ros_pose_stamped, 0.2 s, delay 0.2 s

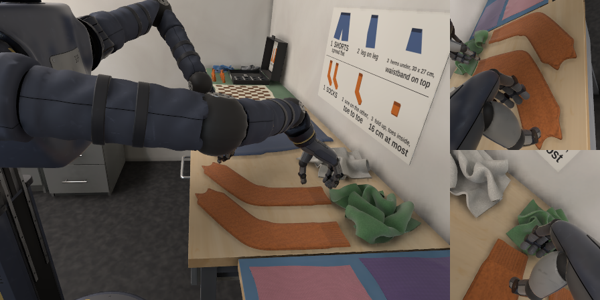R 677 83 200, -1 0 -100, 100 0 -1, 47, tips 15 16 124, 21 78 125, 4 78 125, -12 79 122, -27 80 109. L 406 225 200, -1 0 -100, -59 81 1, 47, tips 15 -16 124, 21 -78 125, 4 -78 125, -12 -78 122, -27 -80 109. Base. Camera 379 -592 624, 6 89 -45, 100 -5 4
right_pose: {position: {x: 0.6765, y: 0.0833, z: 0.1996}, orientation: {x: -0.707, y: -0.708, z: 0.002, w: 0.001}}
right_gripper: {position: 0.0466}
right_thumb: {thumb_x: 0.0152, thumb_y: 0.0162, thumb_z: 0.1241}
right_index: {index_x: 0.0210, index_y: 0.0778, index_z: 0.1252}
right_middle: {middle_x: 0.0041, middle_y: 0.0779, middle_z: 0.1249}
right_ring: {ring_x: -0.0124, ring_y: 0.0786, ring_z: 0.1217}
right_little: {little_x: -0.0274, little_y: 0.0802, little_z: 0.1091}
left_pose: {position: {x: 0.4056, y: 0.2253, z: 0.2004}, orientation: {x: 0.308, y: -0.951, z: -0.004, w: 0.004}}
left_gripper: {position: 0.0466}
left_thumb: {thumb_x: 0.0149, thumb_y: -0.0162, thumb_z: 0.1241}
left_index: {index_x: 0.0210, index_y: -0.0778, index_z: 0.1252}
left_middle: {middle_x: 0.0041, middle_y: -0.0778, middle_z: 0.1249}
left_ring: {ring_x: -0.0124, ring_y: -0.0782, ring_z: 0.1217}
left_little: {little_x: -0.0273, little_y: -0.0802, little_z: 0.1091}
base: {forward: 0.0000, left: 0.0000, turn_left: 0.000}

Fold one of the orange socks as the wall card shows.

right_pose: {position: {x: 0.6772, y: 0.0832, z: 0.1983}, orientation: {x: -0.707, y: -0.707, z: 0.000, w: 0.000}}
right_gripper: {position: 0.0470}
right_thumb: {thumb_x: 0.0146, thumb_y: 0.0155, thumb_z: 0.1237}
right_middle: {middle_x: 0.0040, middle_y: 0.0780, middle_z: 0.1254}
right_ring: {ring_x: -0.0125, ring_y: 0.0792, ring_z: 0.1217}
right_little: {little_x: -0.0273, little_y: 0.0807, little_z: 0.1091}
left_pose: {position: {x: 0.4059, y: 0.2209, z: 0.1982}, orientation: {x: 0.302, y: -0.953, z: 0.000, w: 0.000}}
left_gripper: {position: 0.0468}
left_thumb: {thumb_x: 0.0152, thumb_y: -0.0156, thumb_z: 0.1237}
left_middle: {middle_x: 0.0041, middle_y: -0.0779, middle_z: 0.1254}
left_ring: {ring_x: -0.0125, ring_y: -0.0781, ring_z: 0.1216}
left_little: {little_x: -0.0272, little_y: -0.0807, little_z: 0.1091}
base: {forward: -0.0002, left: 0.0000, turn_left: 0.000}
